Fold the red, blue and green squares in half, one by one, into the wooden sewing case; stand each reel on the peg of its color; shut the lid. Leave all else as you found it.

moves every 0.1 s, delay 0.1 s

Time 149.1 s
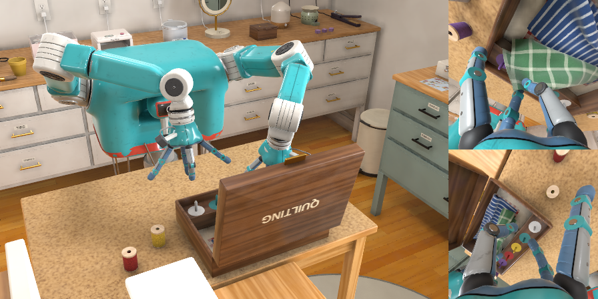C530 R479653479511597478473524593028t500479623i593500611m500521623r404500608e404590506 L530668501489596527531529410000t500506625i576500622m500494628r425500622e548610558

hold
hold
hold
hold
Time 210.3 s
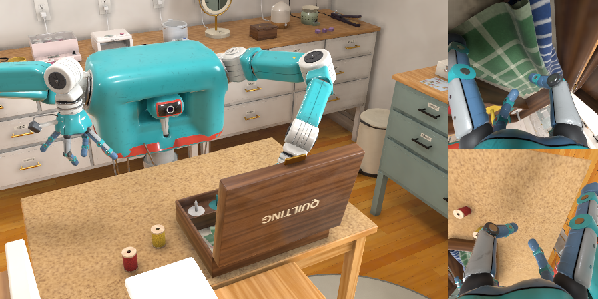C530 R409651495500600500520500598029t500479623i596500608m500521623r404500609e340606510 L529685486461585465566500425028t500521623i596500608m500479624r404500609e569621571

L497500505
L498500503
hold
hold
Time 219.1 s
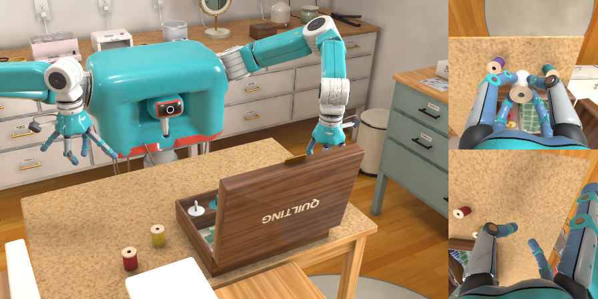C530 R409651495500600500520500598029t500479623i596500608m500521623r404500609e340606510 L568667518500600500595500468027t500517623i521500623m500476623r480500623e574601589

L450487482e479487480
L447495482e477490477
L447498482i489499496r512499495e476493476
L447500482i489499496r512499495e474495476
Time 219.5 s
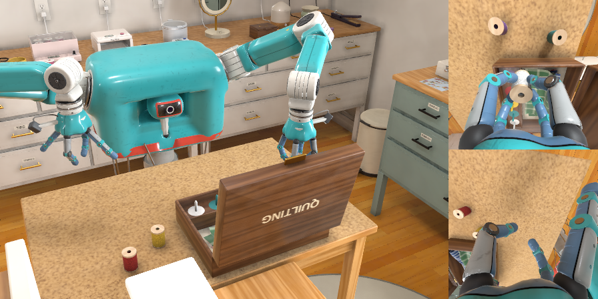C530 R409651495500600500520500598029t500479623i596500608m500521623r404500609e340606510 L546662511500600500595500468027t500517623i521500623m500476623r480500623e565596580

L448500482i489499496r512499495
L448500482i489499495r512499495
L447499482i489498495r512498495
L447499482i489498495r512498495
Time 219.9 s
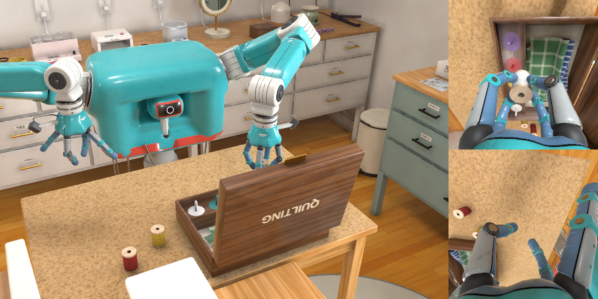C530 R409651495500600500520500598029t500479623i596500608m500521623r404500609e340606510 L523662503500600500595500468027t500517623i521500623m500476623r480500623e553595569

L447500482i489498496r512498495
L448500482i489498496r512498495
L448500482i489498496r512498495
L449502482i489498495r512498495
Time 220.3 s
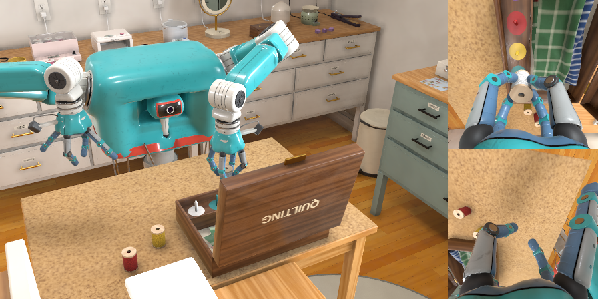C530 R409651495500600500520500598029t500479623i596500608m500521623r404500609e340606510 L500662495500600501595500468027t500517623i521500623m500476623r480500623e537597558

L454507484i489498495r512498495
L470515489t500492496i489498495r512498495
L487520495i489498495m500516493r512498495
L498514498i489498495r512498495
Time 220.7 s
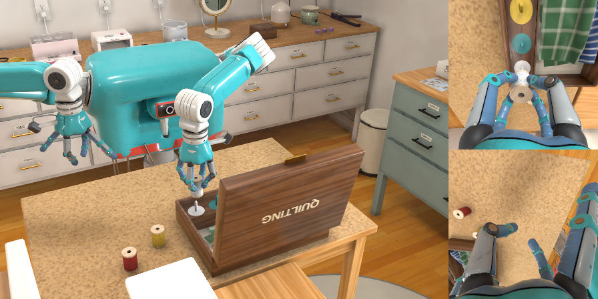C530 R409651495500600500520500598029t500479623i596500608m500521623r404500609e340606510 L483667490500600501595500468027t500517623i521500623m500476623r480500623e521603551

L500505499i489498495r512498495
Li489497496r512497495
Li489497496r512497495
Li489497496r512497495
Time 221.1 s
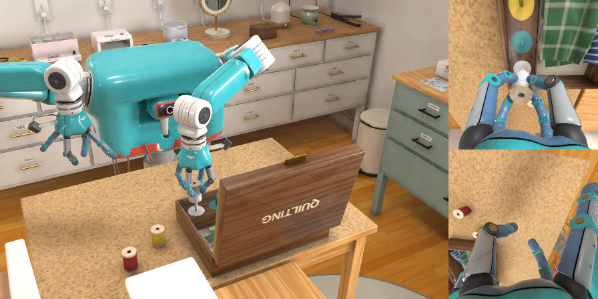C530 R409651495500600500520500598029t500479623i596500608m500521623r404500609e340606510 L483669490500600500595500468027t500517623i521500623m500476623r480500623e520605550

L501502499i489497495r512497495
L501504499i489497495r512497495
L502505499i489497495r512497495
L502505499i489497496r512497495
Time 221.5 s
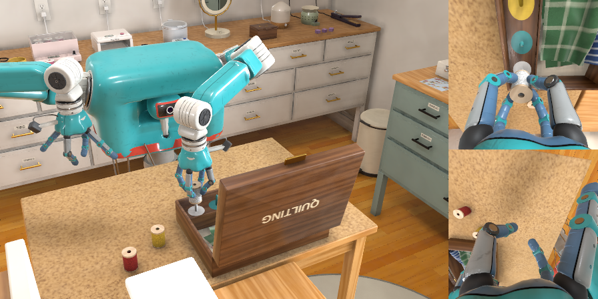C530 R409651495500600500520500598029t500479623i596500608m500521623r404500609e340606510 L483671490500600500595500468027t500517623i521500623m500476623r480500623e520605550

L501505499i489497496r512497495
L501505499i489497496r512497495
L501505499i489497495r512497495
L501506499t500493497i489497495r512497495
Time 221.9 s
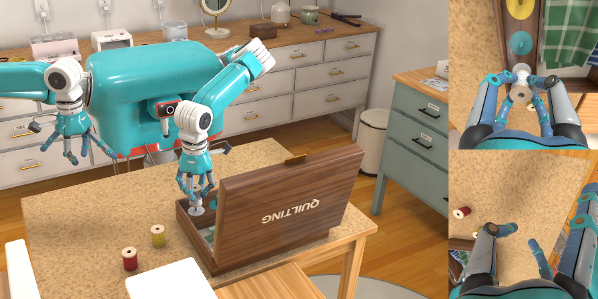C530 R409651495500600500520500598029t500479623i596500608m500521623r404500609e340606510 L483673490500600500595500468027t500517623i521500623m500476623r480500623e521606550

L501506500i489497495r512497495
L501505500i489497496r512497495
L501505499i489497496m500517493r512497495
L501505499i489497496r512497495
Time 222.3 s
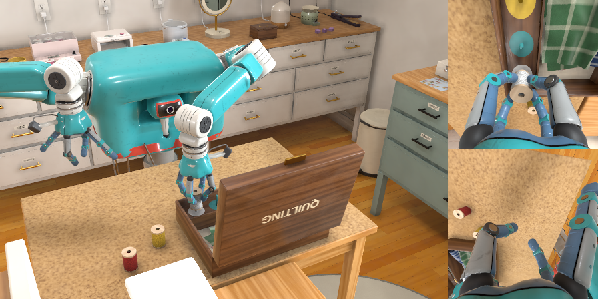C530 R409651495500600500520500598029t500479623i596500608m500521623r404500609e340606510 L483675490500600500595500468027t500517623i521500623m500476623r480500623e521607549

L501505499i489497495r512497495
L501505499i489497495r512497495
L500505499i489497495r512497495
L500504499i489497495m500516493r512497495
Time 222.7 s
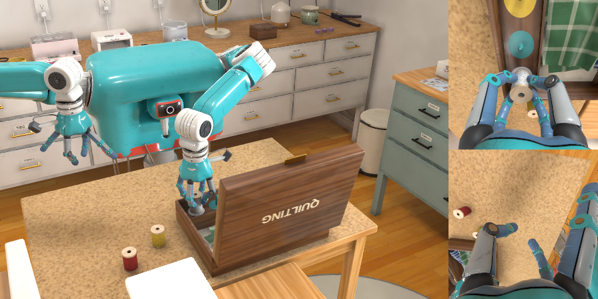C530 R409651495500600500520500598029t500479623i596500608m500521623r404500609e340606510 L483678490500600500595500468027t500517623i521500623m500476623r480500623e521609549

Li489497495r512496495
L501500500i489496495r512496495
Li489496495r512496495
Li490497496m500515494r512497495
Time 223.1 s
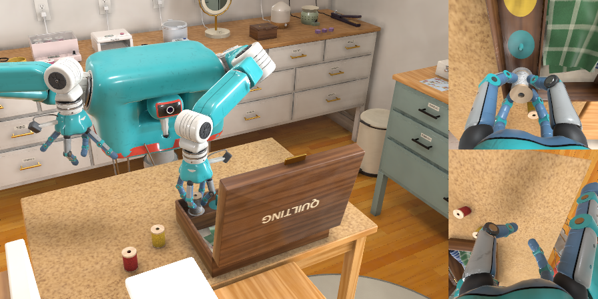C530 R409651495500600500520500598029t500479623i596500608m500521623r404500609e340606510 L483679490500600500595500468027t500517623i521500622m500476623r480500623e521609549

Lt500497498i495498498m500508497r506498498
L501500499t500501500i501500500m500500501r499500500
Lt500502500i501500500m500499500r498500500
Lt500503500i502500500m500497500r497500500
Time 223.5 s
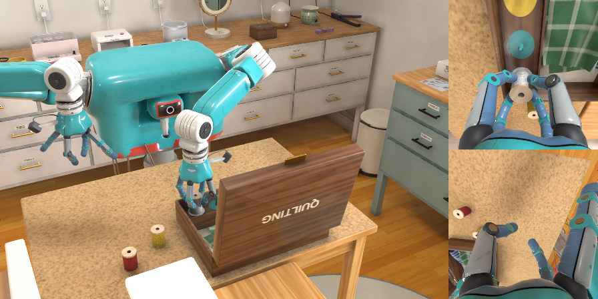C530 R409651495500600500520500598029t500479623i596500608m500521623r404500609e340606510 L483679490500600500595500468030t500518623i522500623m500475624r479500623e521609549

Lt500504500i503500500m500497499r496500500
Lt500509500i507500500m500493499r494500500
Lt500507500i506500500m500496500
Li502500500m500499500
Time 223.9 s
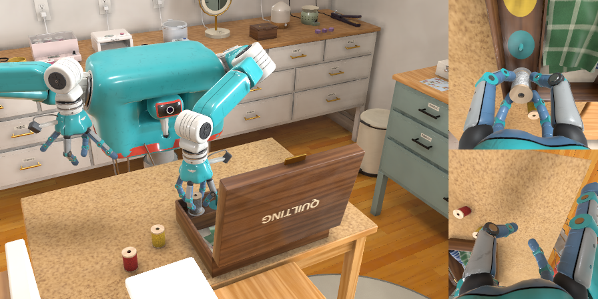C530 R409651495500600500520500598029t500479623i596500608m500521623r404500609e340606510 L483679490500600500595500468041t500525623i527500623m500470623r474500623e521609549

Lm500503500
hold
Lm500502500
hold
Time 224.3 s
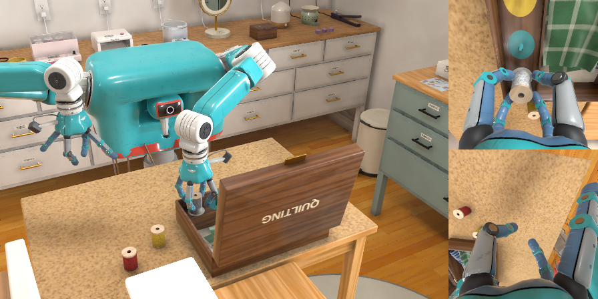C530 R409651495500600500520500598029t500479623i596500608m500521623r404500609e340606510 L483679490500600500595500468042t500528623i528500623m500472623r472500623e521609549

hold
L501486499t500505500i505500501m500495500r496500500
L503472499t500511500i511500501m500489500r489500500
L513463500
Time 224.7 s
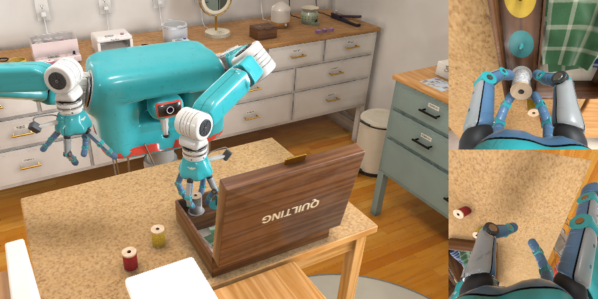C530 R409651495500600500520500598029t500479623i596500608m500521623r404500609e340606510 L483675490500600500595500468047t500530623i530500623m500470623r470500624e521608549

L526465502499500501500i507500500
L541478503499500502500
L553493504499500503500e540489516
L557501504499500503500
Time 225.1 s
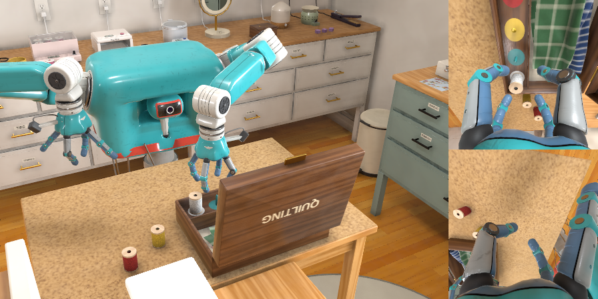C530 R409651495500600500520500598029t500479623i596500608m500521623r404500609e340606510 L496664491498600499595501468063t500538623i538500624m500462623r461500624e529601554

L558501504499500503500
L557501504499500503500
L558501504
L557502504499500502500
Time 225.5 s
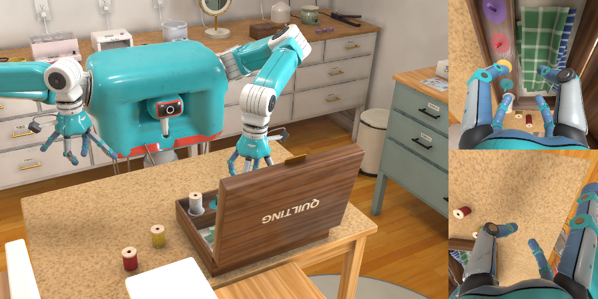C530 R409651495500600500520500598029t500479623i596500608m500521623r404500609e340606510 L521664493494600497595505468064t500538623i538500624m500461623r461500624e546600561

L557502504499499503500
L558501504499500503500
L558501504499500502500
L557501504499500502500
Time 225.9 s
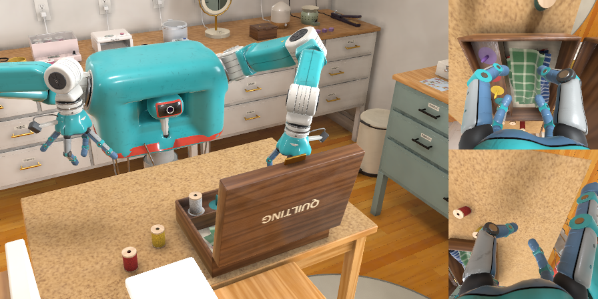C530 R409651495500600500520500598029t500479623i596500608m500521623r404500609e340606510 L545665496490599495594508468064t500538623i538500624m500461623r461500624e559604568

L556503504499500502500
L553510504499500502500
L547517504499500502500
L531523503
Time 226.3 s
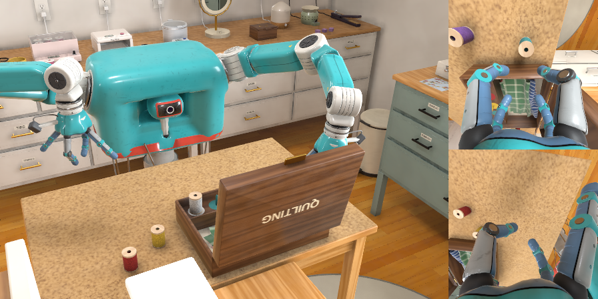C530 R409651495500600500520500598029t500479623i596500608m500521623r404500609e340606510 L568668498486599493594511468064t500538623i538500624m500461623r461500624e566610573

L515524501
L505515500500500500500
hold
hold
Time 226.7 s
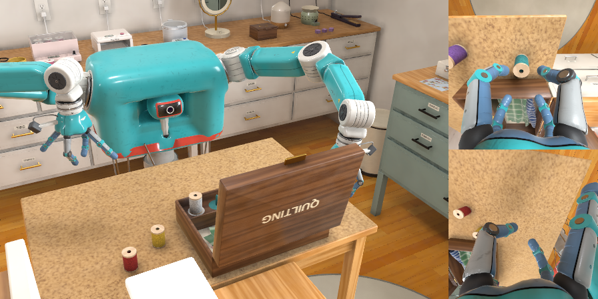C530 R409651495500600500520500598029t500479623i596500608m500521623r404500609e340606510 L574676499486599493594511468064t500538623i538500624m500461623r461500624e569616573

hold
L501504499501500498500t500495500i495500500m500504500r505500500
L502509500502500495500i494500500m500505500r506500500
L502512501503500493500t500494500m500505500
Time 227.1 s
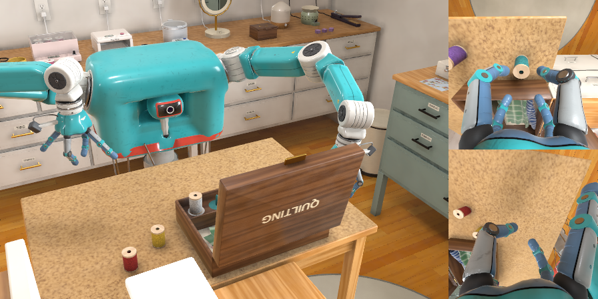C530 R409651495500600500520500598029t500479623i596500608m500521623r404500609e340606510 L574677499488599494594510468060t500536623i537500624m500463623r463500624e569616573

L502513501504500493500t500494500i494500500m500505500r506500500
L501517501503500494500t500494500i494500500m500505500r506500500
L501521501502500496500t500494500i494500500m500505500r506500500e498503496
L501522500t500494500i494500500m500505500r506500500
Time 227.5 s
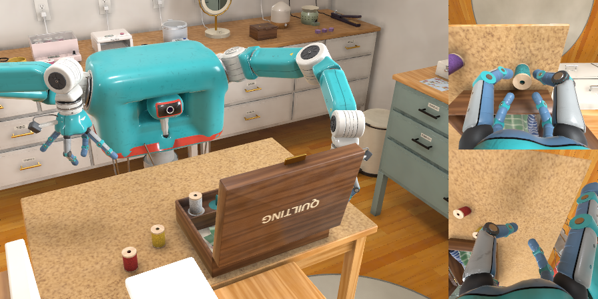C530 R409651495500600500520500598029t500479623i596500608m500521623r404500609e340606510 L574684500497600498595502468047t500529623i530500624m500469623r470500624e567616571

L501518499t500494500i494500500m500505500r506500500
L501510499t500494500i494500500m500505500r506500500
Lt500494500i494500500m500505500r506500500
Lt500494500i494500500m500505500r506500500
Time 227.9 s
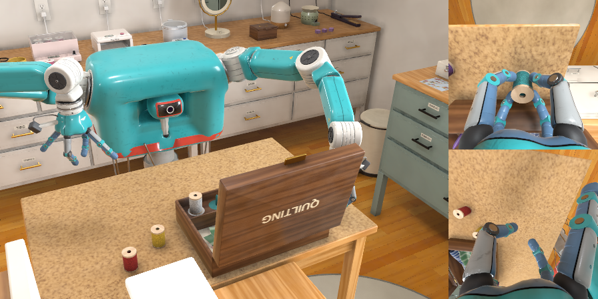C530 R409651495500600500520500598029t500479623i596500608m500521623r404500609e340606510 L575690500498600499595502468034t500521623i523500624m500474623r476500624e567619570

Lt500494500m500506500r502500500
Lt500497498i494500497m500504498r506500497
Lt500493496i488500494m500511495r512500494
Lt500489494i482500491m500517492r518500491
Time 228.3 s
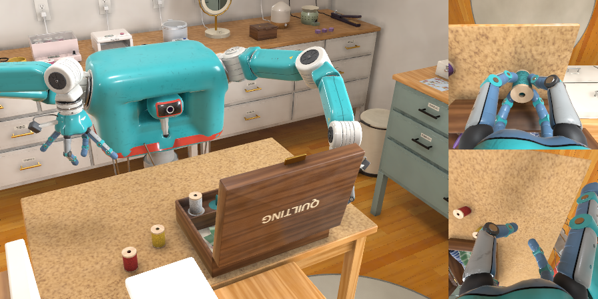C530 R409651495500600500520500598029t500479623i596500608m500521623r404500609e340606510 L574690500498600499595502468029t500518624i521500624m500476624r478500624e567619570

Lt500489494i482500491m500518492r518500491
L501498499r518500492
L501488499t500490495r517500492
L500474499
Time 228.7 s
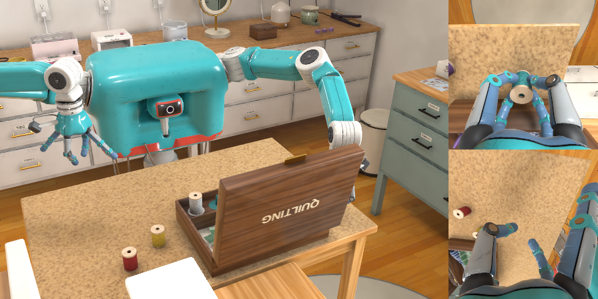C530 R409651495500600500520500598029t500479623i596500608m500521623r404500609e340606510 L574689500498600499595502468027t500517622i520500623m500477623r479500623e567619570

L497461499
L491453499
L480454499
L469461498
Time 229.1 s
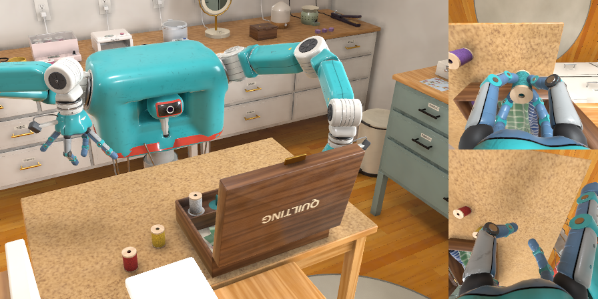C530 R409651495500600500520500598029t500479623i596500608m500521623r404500609e340606510 L571672500498600498595501468027t500517622i520500623m500477623r479500623e566612571

L459473498
L452484497
L449493497
L447498497e482486492
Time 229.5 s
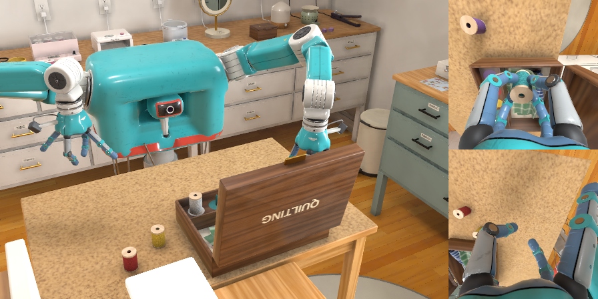C530 R409651495500600500520500598029t500479623i596500608m500521623r404500609e340606510 L553662499498600499595501468027t500517622i520500623m500477623r479500623e562603571

L447500497e480487491
L448499498e480491489
L448499498
L448500497i483499492m500518492r517499493
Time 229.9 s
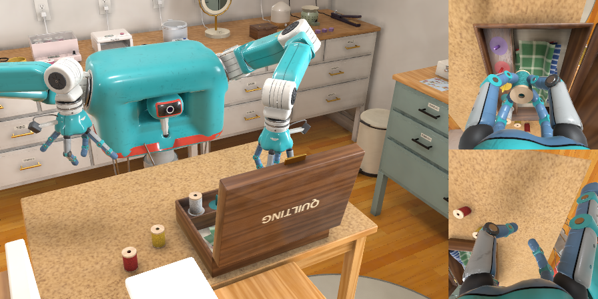C530 R409651495500600500520500598029t500479623i596500608m500521623r404500609e340606510 L530662498498600499595501468027t500517622i520500623m500477623r479500623e553598567

L447500497i483499492r517499493
L448500497i483499492r517499493
L451503498i483499492r517499493
L456508498i483499492r517498493
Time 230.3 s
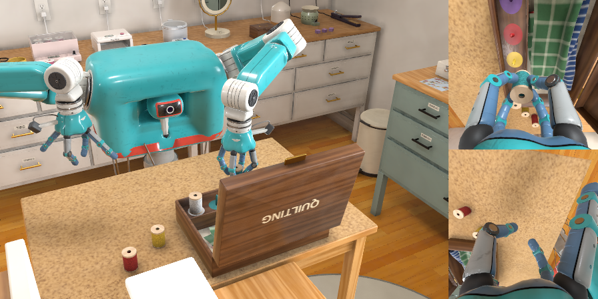C530 R409651495500600500520500598029t500479623i596500608m500521623r404500609e340606510 L507662497498600499595501468027t500517622i520500623m500477623r479500623e542597561

L471515498i483498492r517498492
L488519498i483498492r517498492
L498514499i483498492r517498492
Li483498492r517498492
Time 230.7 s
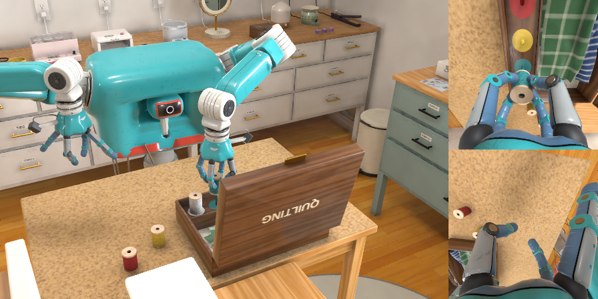C530 R409651495500600500520500598029t500479623i596500608m500521623r404500609e340606510 L496669497498600499595501468027t500517622i520500623m500477623r480500623e535599556

Li483498492r517498492
Li483498492r517498492
Li483498492r517498492
Lt500491496i483498492r517498492
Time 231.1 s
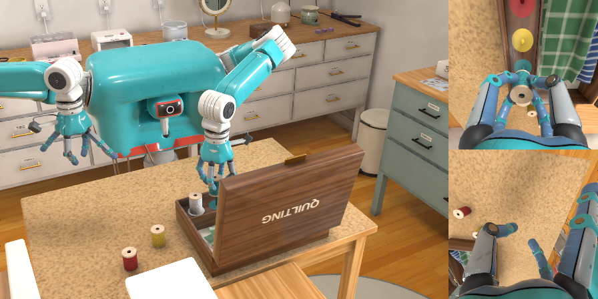C530 R409651495500600500520500598029t500479623i596500608m500521623r404500609e340606510 L496669497498600499595501468027t500517622i520500623m500477623r480500623e535600556

L502500499i483498492m500519491r517498492
L502503500i483498492r517498492
L503505500i483498492r517498492
L503505499i483498492m500518492r517498492
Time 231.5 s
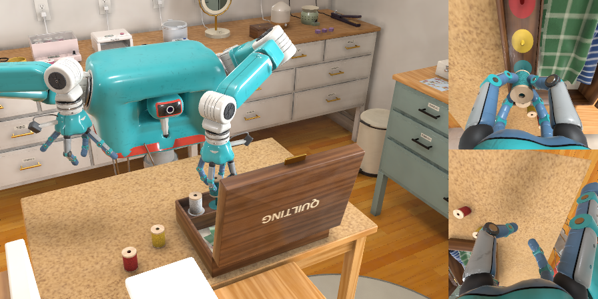C530 R409651495500600500520500598029t500479623i596500608m500521623r404500609e340606510 L496670497498600499595501468027t500517623i520500623m500477623r479500623e535600556

L502505499i483498492r517498492
L501505499i483498492r517498492
L501505500i483497492r517497492
L501505500i483497492r517497492
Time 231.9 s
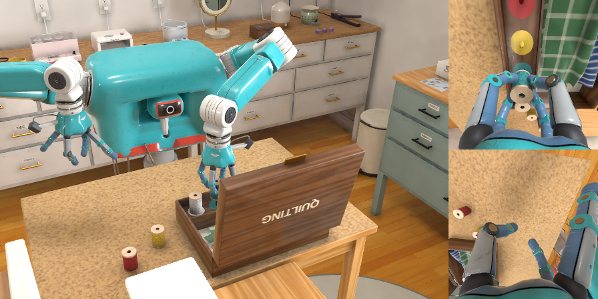C530 R409651495500600500520500598029t500479623i596500608m500521623r404500609e340606510 L497673497498600499595501468027t500517623i520500623m500477623r479500623e536601556

L501505499i483497492r517497492
L501505499i483497492r517497492
L501505499i483497492r517497492
L501506499i483497492r517497492
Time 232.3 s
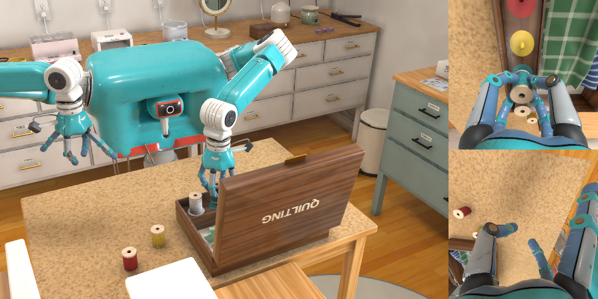C530 R409651495500600500520500598029t500479623i596500608m500521623r404500609e340606510 L497675497498600499595501468027t500517623i520500623m500477623r479500623e536602555

L501506499i483497492r517497492
L501505499i483497492r517497492
L500505499i483497492r517497492
L500505500i483497492r517497492
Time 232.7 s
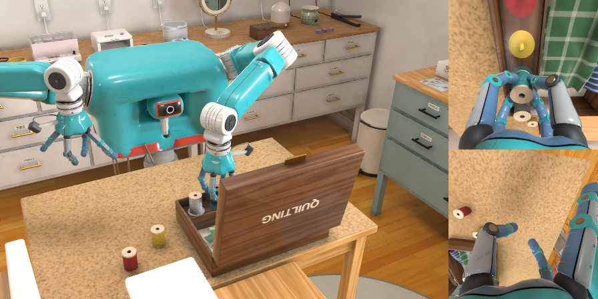C530 R409651495500600500520500598029t500479623i596500608m500521623r404500609e340606510 L497678497498600499595501468027t500517623i520500623m500477623r479500623e536603555

Li483497492r517497492
L501500499i483497492r517497492
Li483497492r517497492
Li483497492r517497492
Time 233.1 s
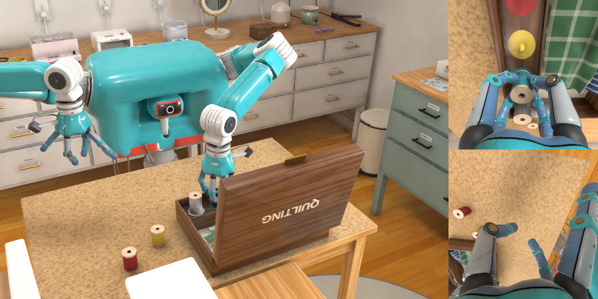C530 R409651495500600500520500598029t500479623i596500608m500521623r404500609e340606510 L497679497498600499595501468027t500517623i520500623m500477623r479500623e536604554

Lt500493497i486498494m500515494r514498494
Lt500497499i494499498m500506498r505499498
Lt500501500i501500500m500499500r499500500
Lt500502500i502500500m500498500r498500500
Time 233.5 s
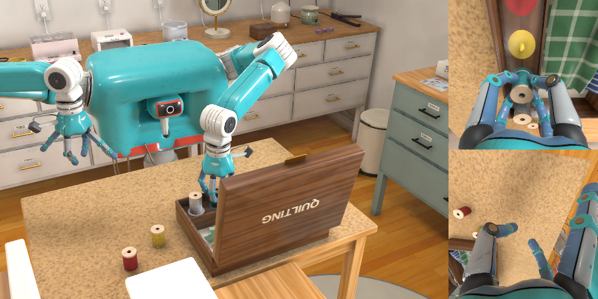C530 R409651495500600500520500598029t500479623i596500608m500521623r404500609e340606510 L497679497498600499595501468028t500518623i521500623m500476623r479500623e536604554

Lt500503500i503500500m500497500r497500500
Lt500504500i504500500m500496500r496500500
Lt500507500i505500500m500495500r495500500
Lt500506500m500498500
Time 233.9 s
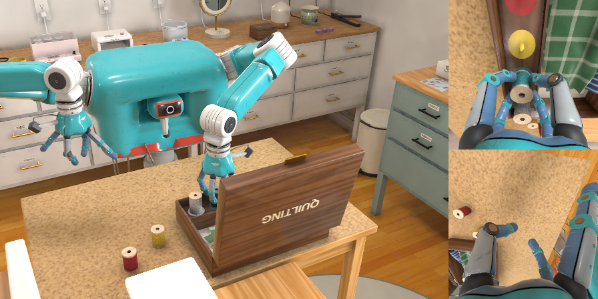C530 R409651495500600500520500598029t500479623i596500608m500521623r404500609e340606510 L497679497498600499595501468036t500522623i524500623m500472623r475500624e536604554

Lm500501500
Lt500502500
hold
hold
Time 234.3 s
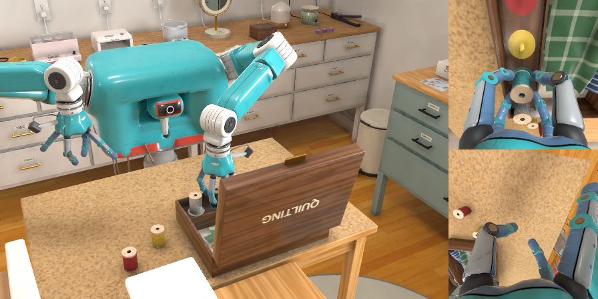C530 R409651495500600500520500598029t500479623i596500608m500521623r404500609e340606510 L497679497498600499595501468042t500527623i527500624m500472623r472500624e536604554

L501487499t500507500i507500500m500493500r493500500
L503473500t500511500i511500500m500489500r489500500
L511463505
L522464511
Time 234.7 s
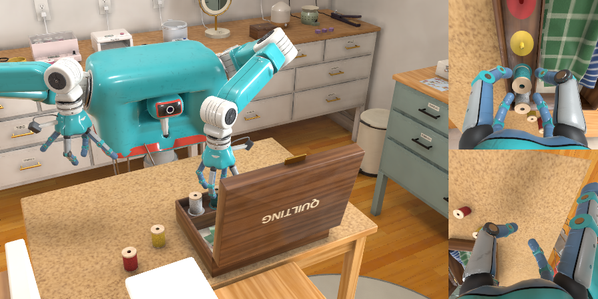C530 R409651495500600500520500598029t500479623i596500608m500521623r404500609e340606510 L497672497498600499595501468056t500535623i534500624m500465623r465500624e536601556

L535477518
L545493524
L550500526501500499500e536490530
L550501526
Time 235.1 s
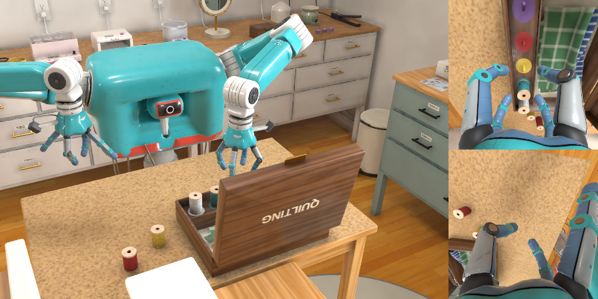C530 R409651495500600500520500598029t500479623i596500608m500521623r404500609e340606510 L513664506498600499595501468063t500538623i538500624m500462623r461500624e547594565

L549501526
L550502527
L550502527
L550502526
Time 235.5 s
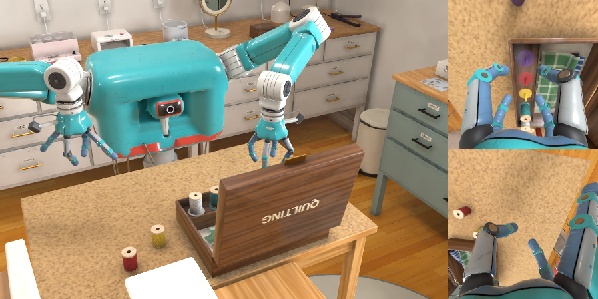C530 R409651495500600500520500598029t500479623i596500608m500521623r404500609e340606510 L534665518499600499595501468063t500539623i538500624m500462623r461500624e562593580

L550501526501500499500
L549503526e520504534
L546510524
L540517521
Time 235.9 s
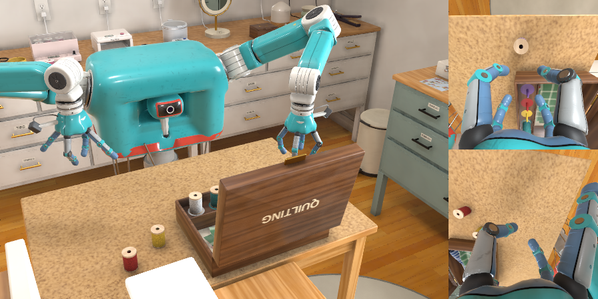C530 R409651495500600500520500598029t500479623i596500608m500521623r404500609e340606510 L555666530500600499595500468063t500539623i538500624m500462623r461500624e573595595

L526523513
L511523505
L503514500
hold
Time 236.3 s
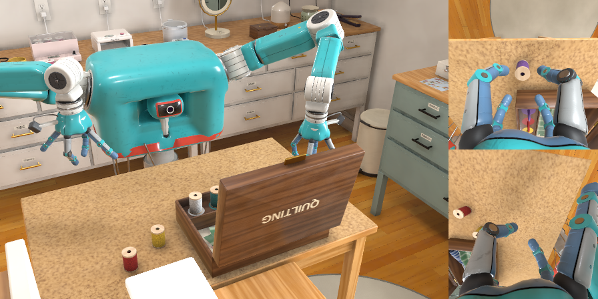C530 R409651495500600500520500598029t500479623i596500608m500521623r404500609e340606510 L564675535500600500595500468063t500539623i538500624m500462623r461500624e578600602

hold
hold
L500509499t500496500i495500500m500504500r505500500
L500518499t500495500i494500500m500505500r506500500
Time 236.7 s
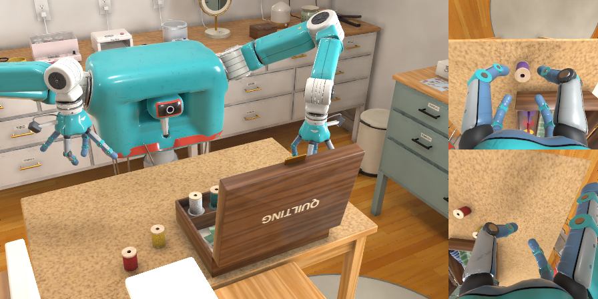C530 R409651495500600500520500598029t500479623i596500608m500521623r404500609e340606510 L564676535500600500595500468063t500538623i538500624m500462623r461500624e578600602

L501523500t500495500m500505500
L501524500t500495500i494500500m500505500r506500500
L500523500t500495500i494500500m500505500r506500500
L501519499t500495500i494500500m500505500r506500500
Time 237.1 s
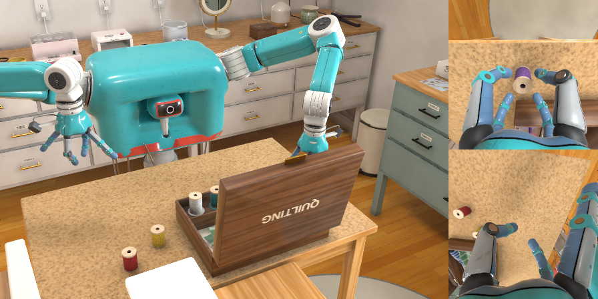C530 R409651495500600500520500598029t500479623i596500608m500521623r404500609e340606510 L564686535500600500595500468051t500532623i531500624m500467623r468500624e579603599

L501510499t500495500i494500500m500505500r506500500e499501496
Lt500495500i494500500m500505500r507500500
Lt500495500i494500500m500505500r507500500
Lt500495500i494500499m500505500r507500499
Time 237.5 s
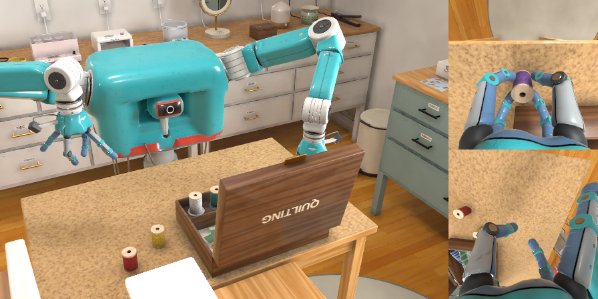C530 R409651495500600500520500598029t500479623i596500608m500521623r404500609e340606510 L564690535500600500595500468039t500526623i525500624m500473623r475500624e579605598

Lt500495500i494500499m500506500r507500499
Lt500495500i499500500m500506500r502500500
Lt500495500m500501499r501500499
Lt500498499i495500498m500504498r505500498
